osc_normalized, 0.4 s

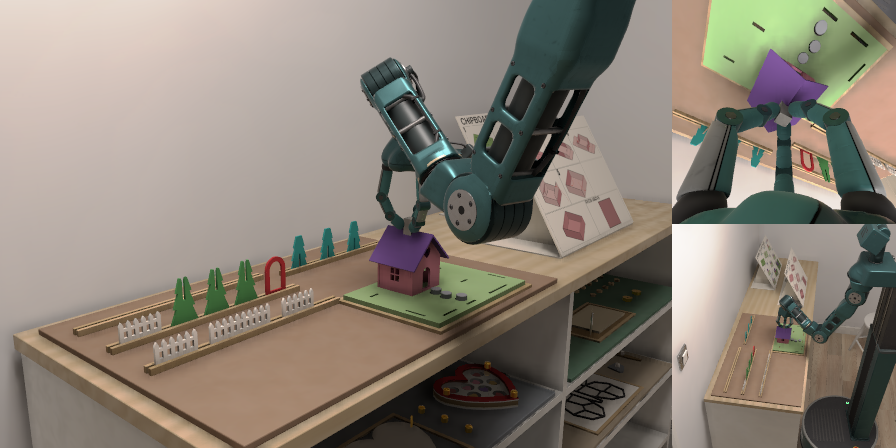R 418 -223 938, 4 -6 -100, 13 99 -6, 14, tips 0 -14 151, 13 8 152, -14 8 152. Base. Camera -107 744 1193, 56 -80 -23, -82 -57 -1

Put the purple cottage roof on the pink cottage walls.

[-0.003, -0.004, -0.005, 0.000, 0.000, 0.000, 0.80, 0.000, -0.066, 0.032, 0.125, 0.037, 0.062, -0.126, 0.038, 0.063, 0.000, 0.000, 0.000]
